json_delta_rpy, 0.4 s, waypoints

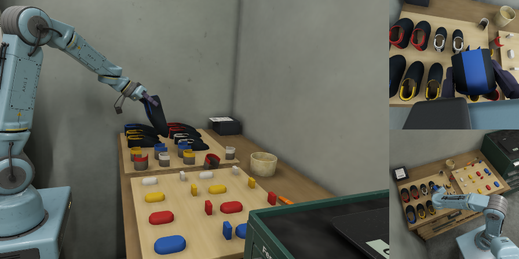R 500 255 203, 77 -3 -64, 20 -94 28, 58. Camera 357 -820 416, 29 92 -28, 96 -29 3

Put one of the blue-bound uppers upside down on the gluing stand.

{"arm": {"position": {"x": 9.9, "y": 4.4, "z": -38.5}, "rotation": {"roll": 15.1, "pitch": 2.9, "yaw": -12.8}, "grip": 0.78}}
